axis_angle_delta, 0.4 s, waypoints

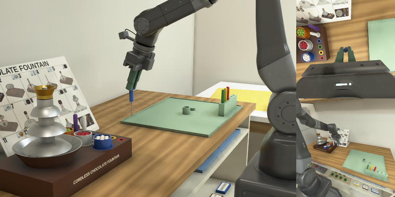R 563 -3 1032, 34 -1 -94, -2 -100 1, 12. Base. Camera -85 1093 1296, 46 -86 -23, -88 -47 0

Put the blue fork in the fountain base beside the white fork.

position: 4.8 15.2 -2.2; rotation: 0.29 -0.61 -0.74 0.7; gripper: 0.8
base: 0.0 0.0 0.0
